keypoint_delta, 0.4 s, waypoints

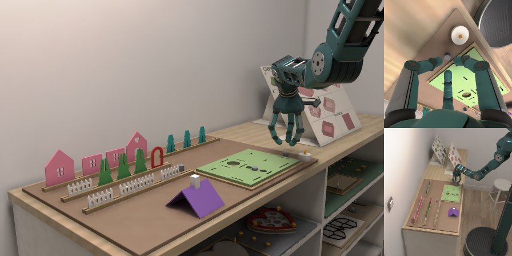R 303 323 1186, 0 100 -1, -45 -1 -89, 28, tips 0 -22 152, 19 11 153, -19 11 152. Base. Camera 1193, 0 23 97, 100 1 0

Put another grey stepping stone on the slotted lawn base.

R500523500499500498503501507t500500500i500500500m500500500
